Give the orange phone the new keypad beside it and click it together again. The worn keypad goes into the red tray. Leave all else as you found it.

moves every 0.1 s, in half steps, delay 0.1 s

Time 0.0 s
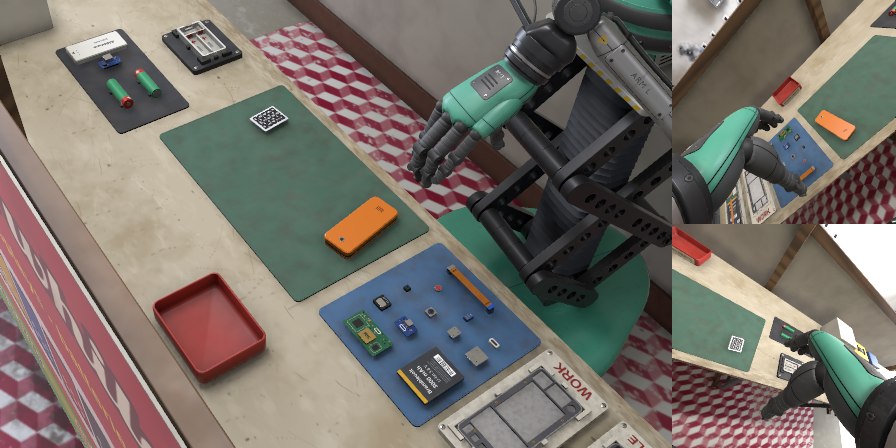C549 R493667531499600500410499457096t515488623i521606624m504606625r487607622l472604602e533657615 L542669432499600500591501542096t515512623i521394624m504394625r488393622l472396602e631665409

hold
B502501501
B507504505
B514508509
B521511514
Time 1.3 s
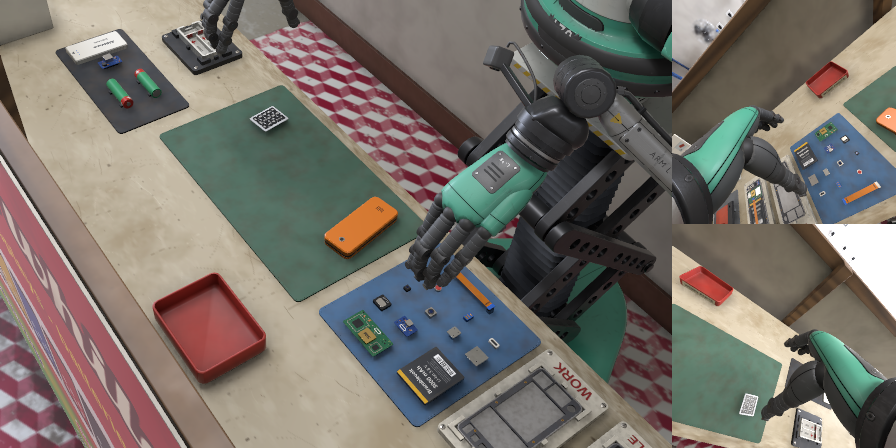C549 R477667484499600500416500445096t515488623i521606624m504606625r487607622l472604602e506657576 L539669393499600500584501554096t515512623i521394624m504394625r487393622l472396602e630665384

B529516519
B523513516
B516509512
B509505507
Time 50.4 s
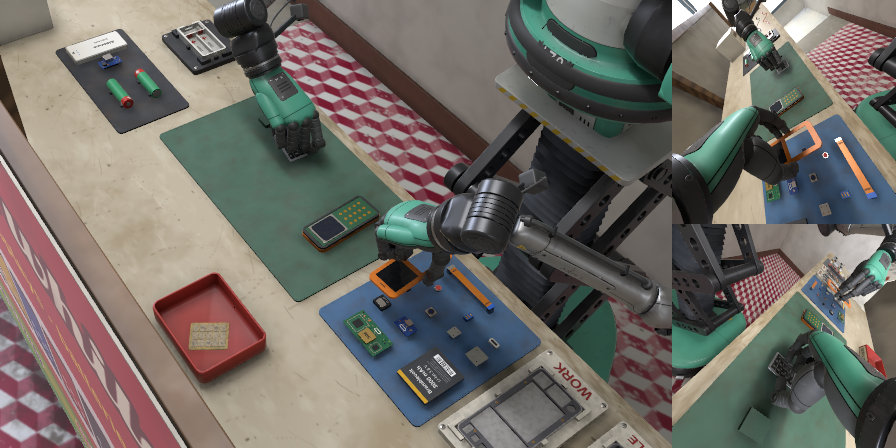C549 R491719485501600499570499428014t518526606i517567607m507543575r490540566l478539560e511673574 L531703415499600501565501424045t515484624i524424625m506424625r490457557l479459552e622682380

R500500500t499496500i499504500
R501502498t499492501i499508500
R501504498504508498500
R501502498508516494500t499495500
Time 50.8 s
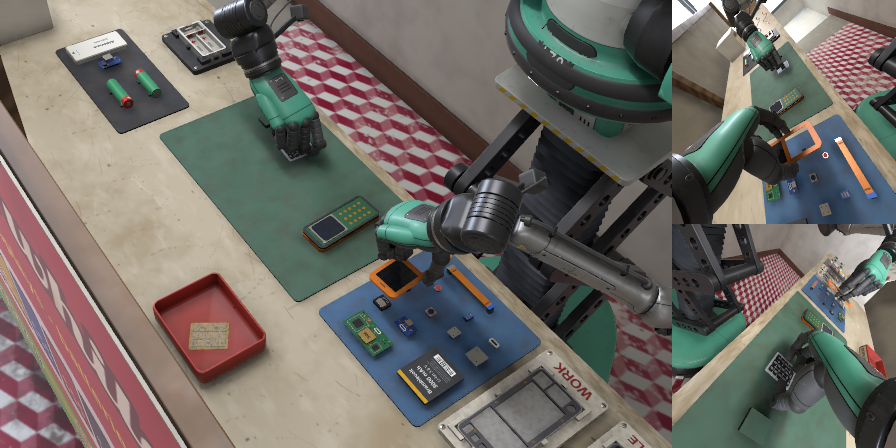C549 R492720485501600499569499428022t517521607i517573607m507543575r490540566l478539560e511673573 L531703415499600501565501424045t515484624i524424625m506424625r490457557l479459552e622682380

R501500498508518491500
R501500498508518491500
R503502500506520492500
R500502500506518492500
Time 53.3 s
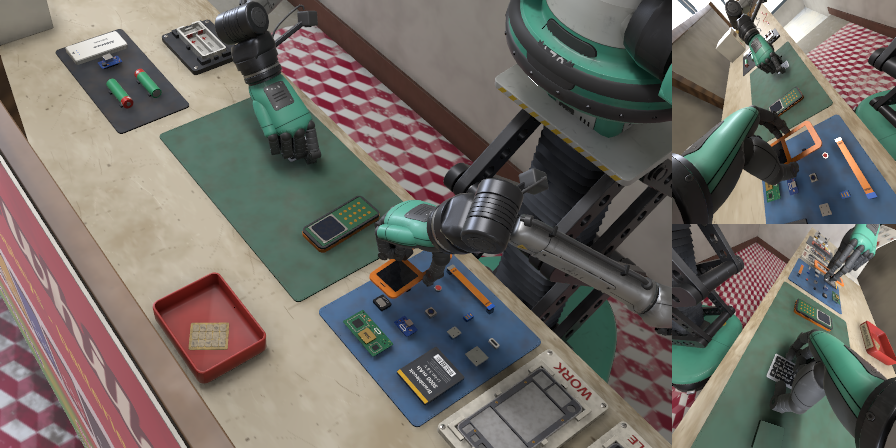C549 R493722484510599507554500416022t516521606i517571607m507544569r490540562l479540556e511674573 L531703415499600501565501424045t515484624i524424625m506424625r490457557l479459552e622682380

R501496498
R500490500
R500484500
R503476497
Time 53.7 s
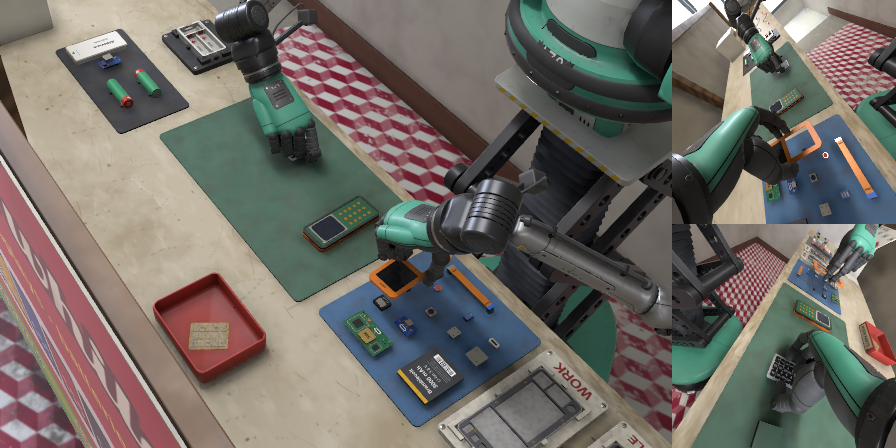C549 R493720484510599507554501416021t516521606i517571608m507544569r490541561l479540556e511674573 L531703415500600501565501424045t515484624i524424625m506424625r490457557l479459552e622682380

R506470492
R505474494
R503486497
hold
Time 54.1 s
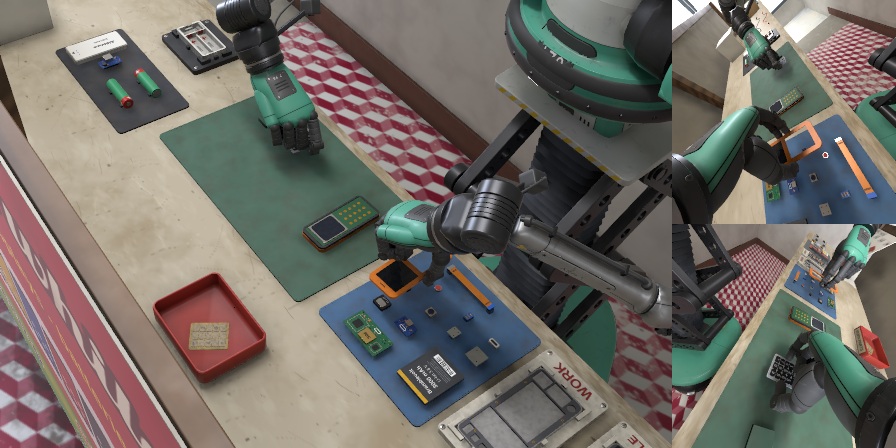C549 R494715483509599507554501416021t516521606i517571608m507544569r490541561l479540556e510673573 L531703415499600501565501424045t515484624i524424625m506424625r490457557l479459552e622682380

hold
hold
R514494477
R526486454
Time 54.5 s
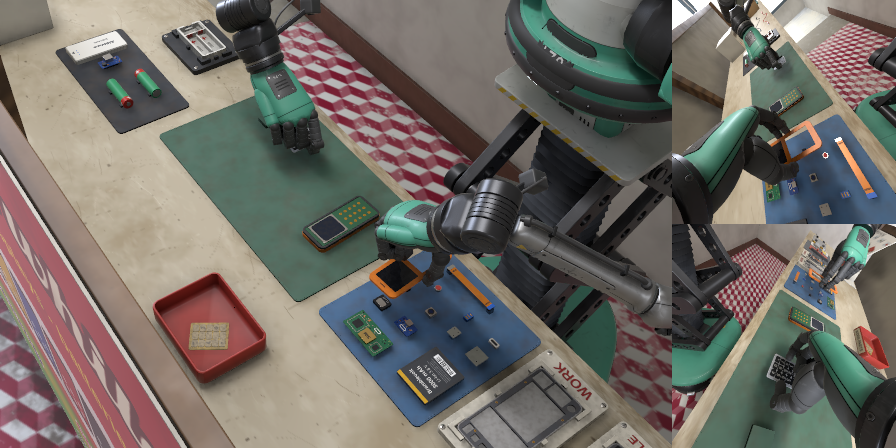C549 R494715483510599507554501416021t516521606i517571608m507544569r490541561l479540556e510673573 L531703415499600501565501424045t515484624i524424625m506424625r490457557l479459552e622682380

R533484439500498500500
R534488434500496500500
R536492431500492500500
R537494427500488500500
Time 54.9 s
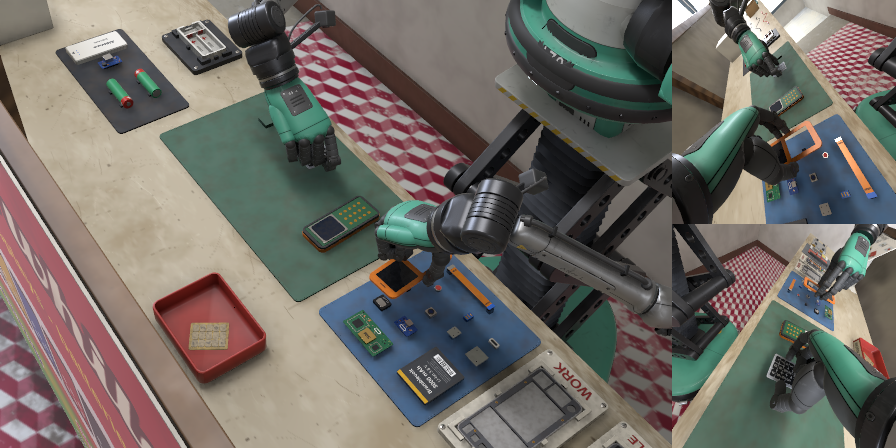C549 R501712470510599507556501417021t516521606i517571608m507544569r490541561l479540556e507679564 L531703415500600501565501424045t515484624i524424625m506424625r490457557l479459552e622682380

R540498424500486500500
R540500424498486499500
R537500434498488499500
R529498446499490502500
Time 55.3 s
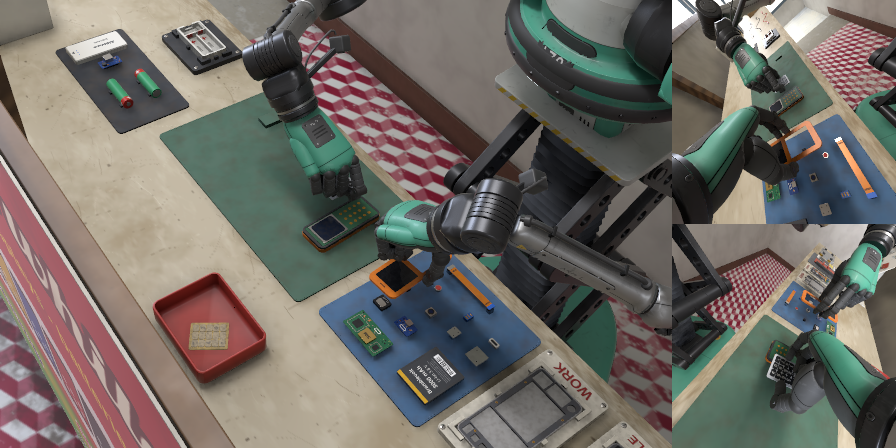C549 R509712455510599508564500423021t516521606i517571608m507544569r490541561l479540556e504685548 L531703415500600501565501424045t515484624i524424625m506424625r490457557l479459552e622682380

R522498461499494502500
R515500473
R506500487
hold
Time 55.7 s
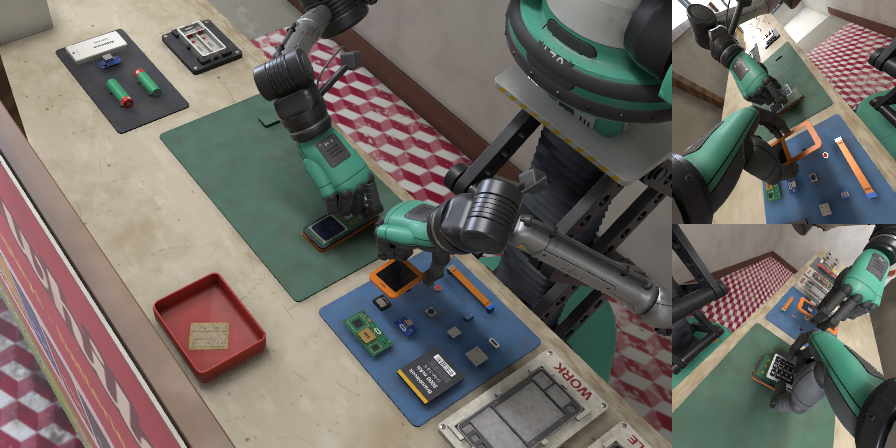C549 R513712447509599508566500425021t516521606i517571608m507544569r490541561l479540556e504687538 L531703415499600501565501424045t515484624i524424625m506424625r490457557l479459552e622682380

R500498500
hold
R502502501
R505512507500502500500
R509522511500504500500
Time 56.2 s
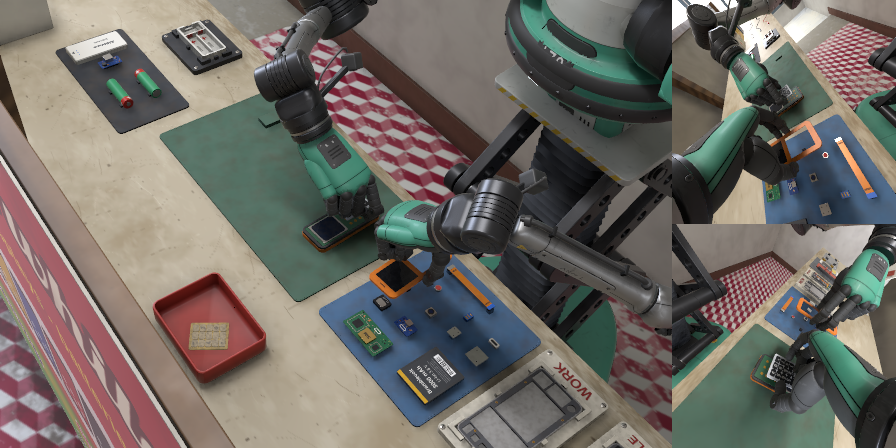C549 R513712447509599508566500425021t516521606i517571608m507544569r490541561l479540556e504687538 L531703415499600501565501424045t515484624i524424625m506424625r490457557l479459552e622682380

R509524511500504500500
R508518506
R505510504500502500500
hold
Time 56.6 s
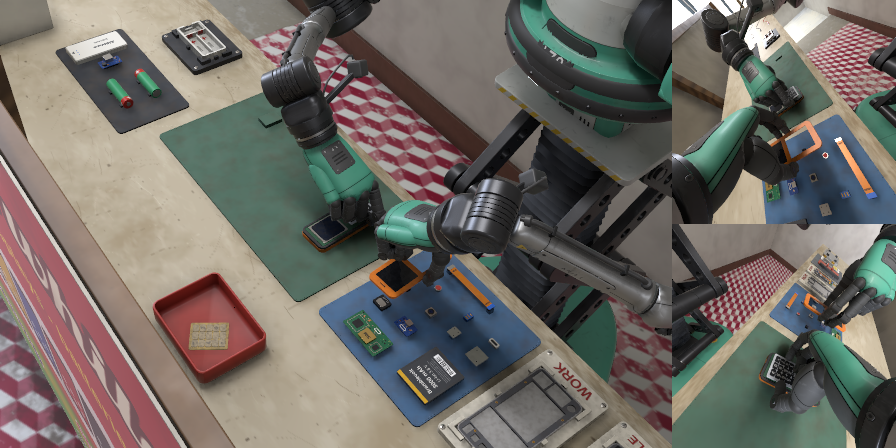C549 R515717449509599508564500424021t516521606i517571608m507544569r490541561l479540556e506689541 L531703415499600501565501424045t515484624i524424625m506424625r490457557l479459552e622682380

hold
hold
R498504499t500501500l500500499
R498506499502500501500
Rr500500501l501500500
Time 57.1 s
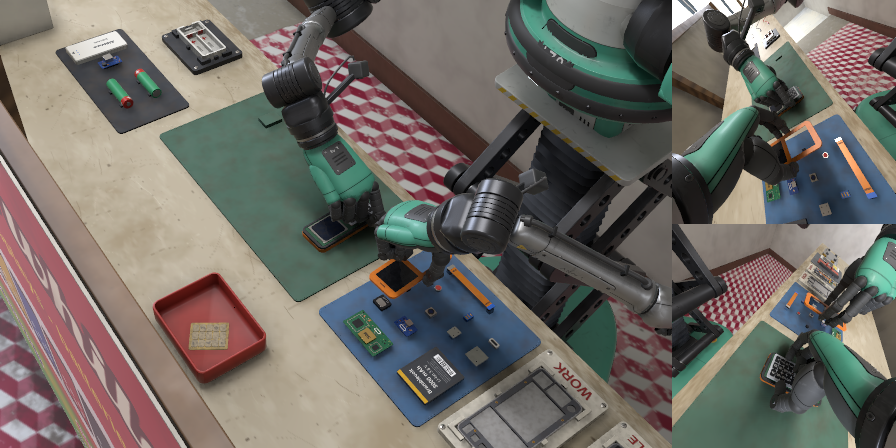C549 R515717449509599508564500423021t516521607i517571608m507544569r490541561l479540555e506689541 L531703415499600501565501424045t515484624i524424625m506424625r490457557l479459552e622682380

R500500500m500500501l501500501
Rt500501500
Rt501504500i500499501m500500506r500500505l500499504
Rt500501500m500500504r500500503l500499503
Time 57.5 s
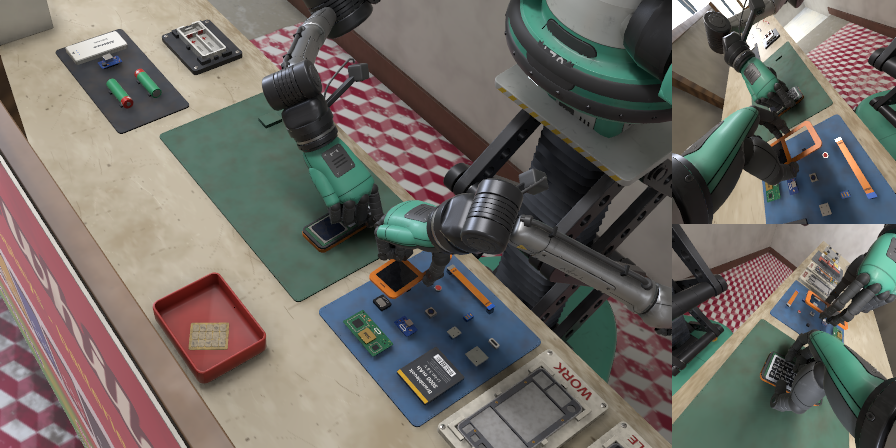C549 R514718449508599508564501423019t516522606i517568607m507543570r490541562l479540556e506689541 L531703415499600501565501424045t515484624i524424625m506424625r490457557l479459552e622682380

R501500498m500500502l500499501
R503500497500502500500m500500499r500500499
Rm500500498
Rr500500499
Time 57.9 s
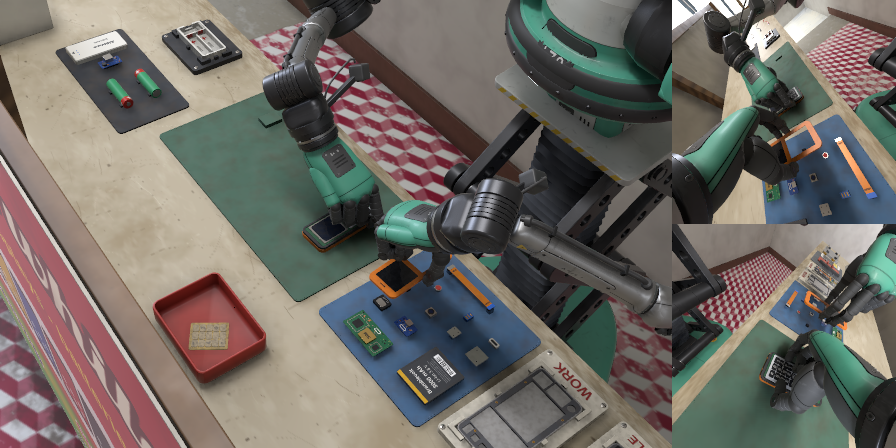C549 R515718448509599508563501423018t517523607i517568608m507543573r490540564l478539558e506689541 L531703415499600501565501424045t515484624i524424625m506424625r490457557l479459552e622682380

R502502501
hold
hold
R502500501
hold
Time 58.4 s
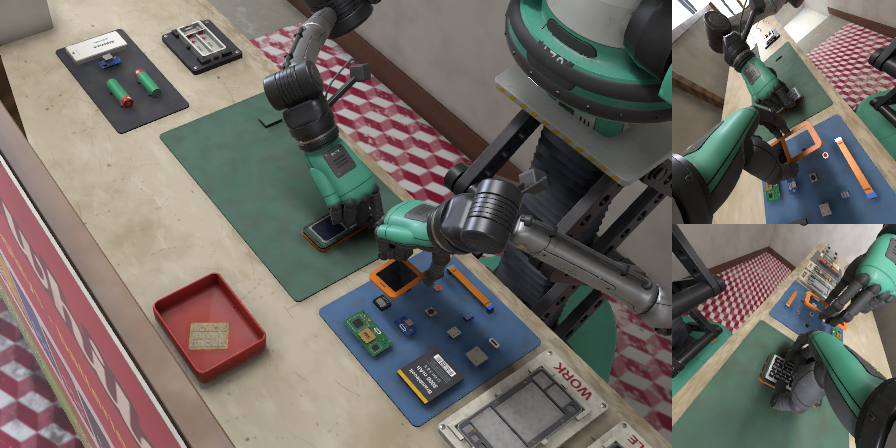C549 R515718448509599508563501423018t517523607i517568608m507543571r490540564l478539558e506689541 L531703415499600501565501424045t515484624i524424625m506424625r490457557l479459552e622682380

hold
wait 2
Ri500499500
Rt500499500i500501500
Rt500498500i500502500
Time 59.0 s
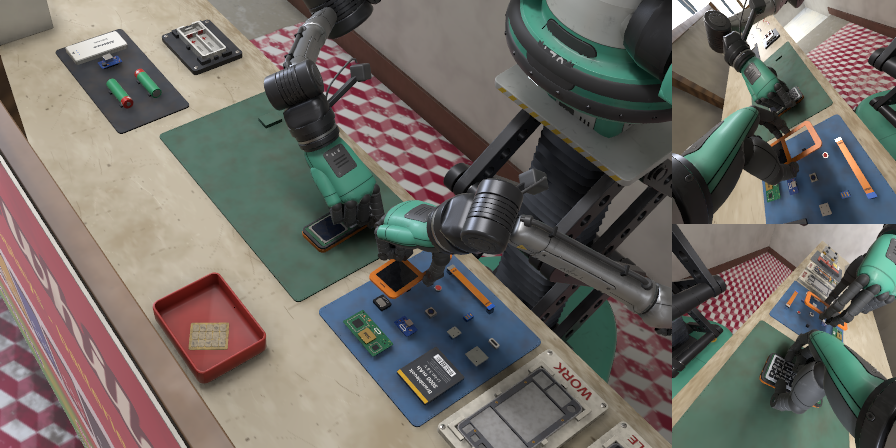C549 R515718448509599508563501423018t517523607i517568608m507543571r490540564l478539558e506689541 L531703415499600501565501424045t515484624i524424625m506424625r490457557l479459552e622682380

Rt500497500i500503500
Rt499494500i499507500m500500501r500500501l500500501
Ri499507500m500500502
Rt500497500i499506500r500500502
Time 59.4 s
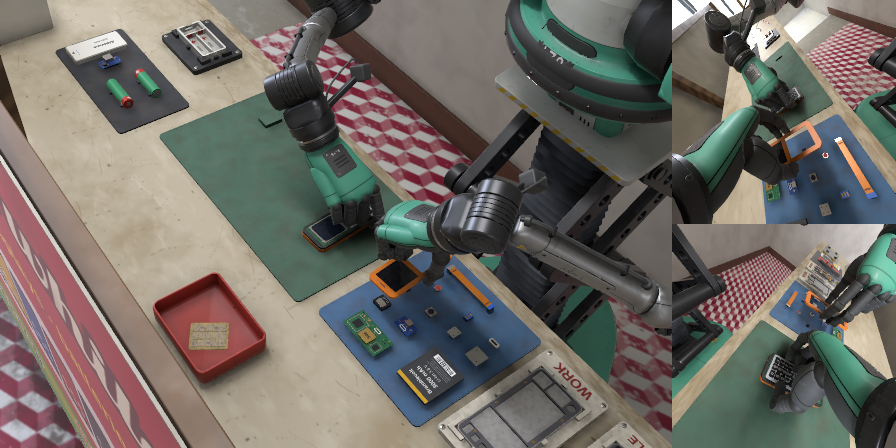C549 R515718448509599508563501423023t516519607i517571608m507543572r490540564l478539558e506689541 L531703415499600501565501424045t515484624i524424625m506424625r490457557l479459552e622682380

Rt500501500i499502500m500500502l501500501
Rt500501500
R500496500i500499500
R500490500
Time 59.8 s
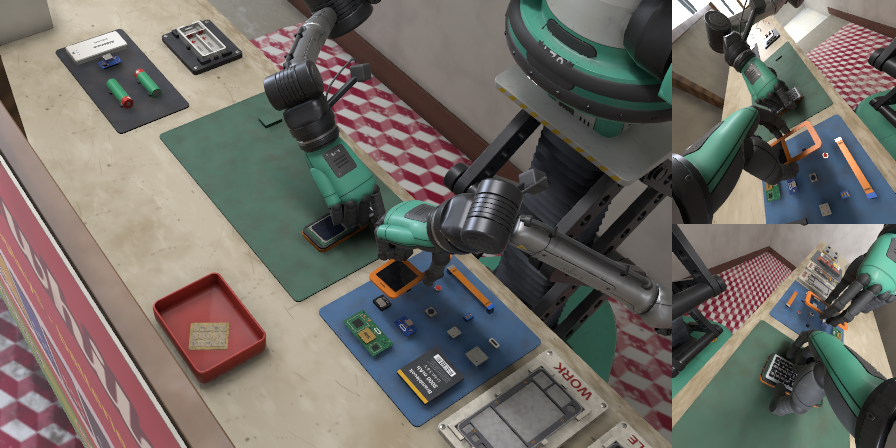C549 R515718448509599508563501423028t516517607i516577608m507543574r490540566l479539559e506689541 L531703415499600501565501424045t515484624i524424625m506424625r490457557l479459552e622682380

R498482499
R494474495
R492474494
hold
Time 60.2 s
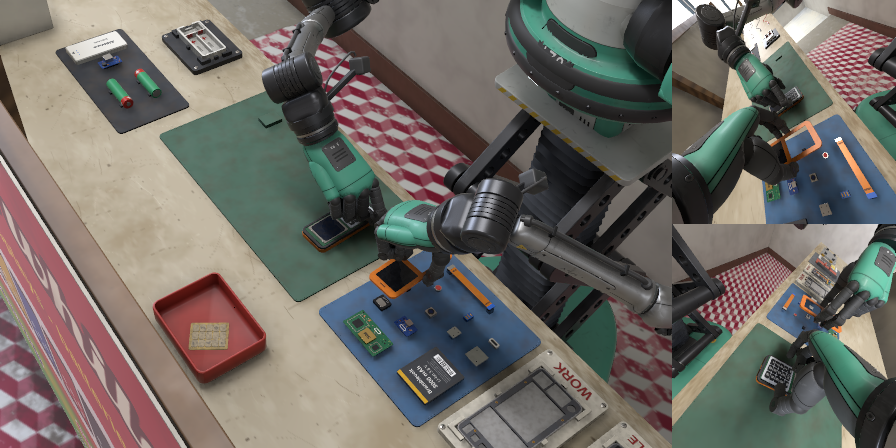C549 R514714448509599508563501423027t516517607i516576608m507543574r490540566l479539559e505688540 L531703415499600501565501424045t515484624i524424625m506424625r490457557l479459552e622682380

hold
hold
R473486527499500502500 L482504524
R442474554496502505500 L463510550
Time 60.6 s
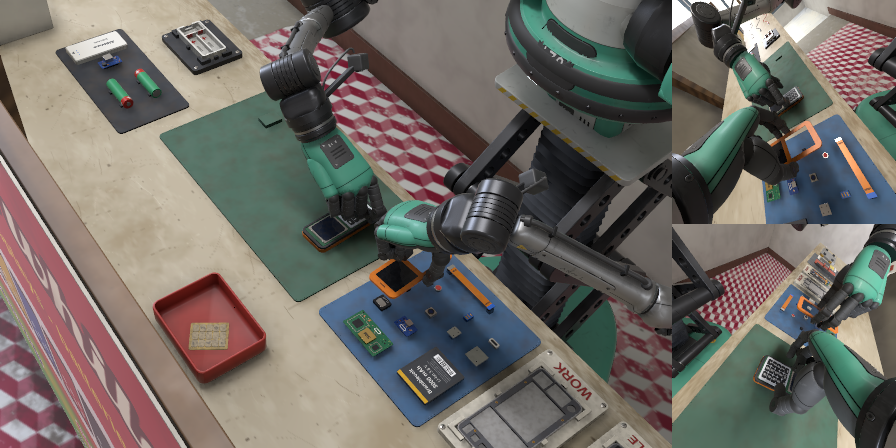C549 R514713448509599508563501423027t516517607i516576608m507543574r490540566l479539559e505688539 L531703415499600501565501424045t515484624i524424625m506424625r490457557l479459552e622682380

R424468569495502503500 L453514565
R425470571495502503500 L453514565497500500500
R428470568496504505500 L456514562
R428468565496504505500 L457512561
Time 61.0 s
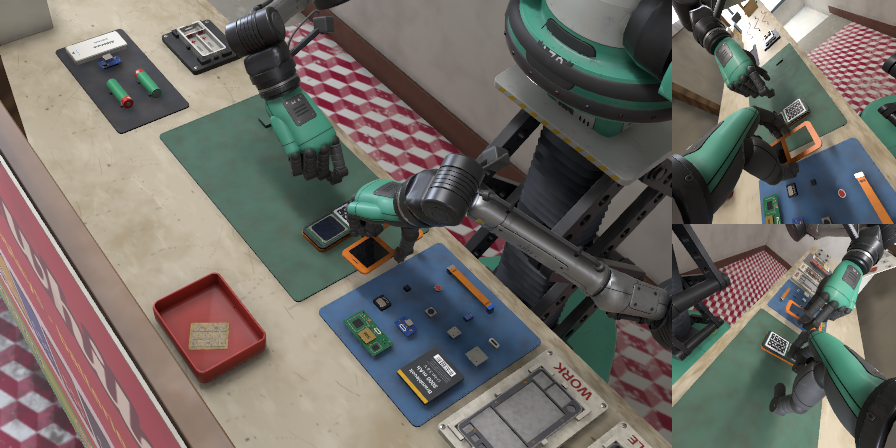C549 R498706462505600504562500422027t516517607i516576608m507543574r490540566l479539559e503682550 L521706428500600500565500424045t515484624i524424625m506424625r490457557l479459552e612686384

R426468566496502505500 L457514561
R428470568496502505500 L458514559499500502500
R428470568498504506500 L465514551
R432470563498504506500e500464534 L472516539
